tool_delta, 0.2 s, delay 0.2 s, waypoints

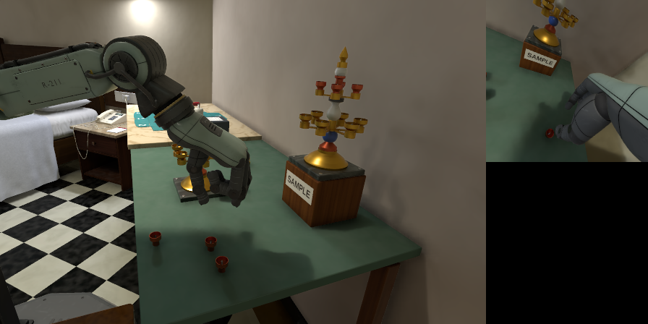R -30 249 448, 0 100 7, 100 1 -6, 24, tips 19 26 149, 20 86 150, 8 52 89, -13 48 80. Base. Camera 366, 2 37 93, 100 -5 0

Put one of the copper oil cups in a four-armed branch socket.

R463504530499496507499t500500500i500500500m500500500r500500499 B500500500
